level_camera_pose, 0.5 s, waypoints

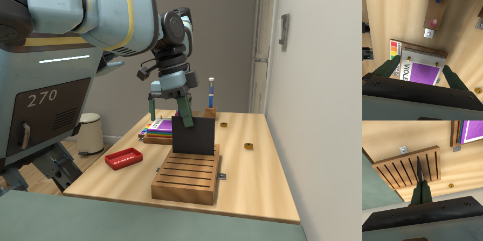R 15 199 566, 25 97 -4, 20 -1 98, 2. L -40 269 796, 0 100 -1, 98 0 -20, 110. Base. Camera 320, -1 33 94, 100 2 0
R504550391525597496520499598002 L490567449500600499598500480110 B500500500

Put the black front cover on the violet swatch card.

R497532393525597496520499598000 L490564449
